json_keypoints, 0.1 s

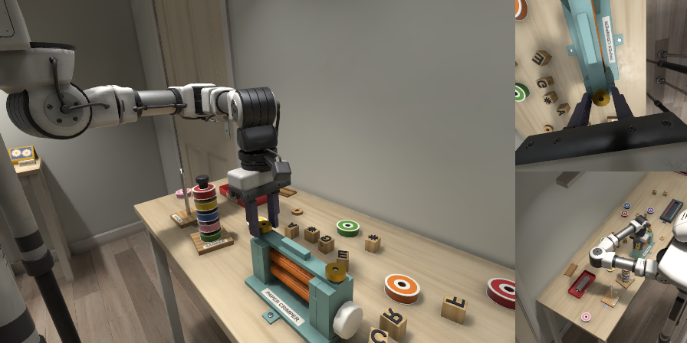R 520 -259 120, 0 -1 -100, -100 -4 0, 37. Base. Camera 252 -650 389, 53 79 -32, 81 -58 -8
{"arm": {"points": [520.2, -258.3, 239.8, 548.9, -258.2, 119.9, 491.9, -260.6, 119.8]}, "base": [0.0, 0.0, 0.000]}

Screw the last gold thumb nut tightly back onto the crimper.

{"arm": {"points": [520.9, -258.1, 239.8, 544.7, -244.4, 119.6, 496.1, -274.2, 120.1]}, "base": [0.1, 0.0, 0.000]}
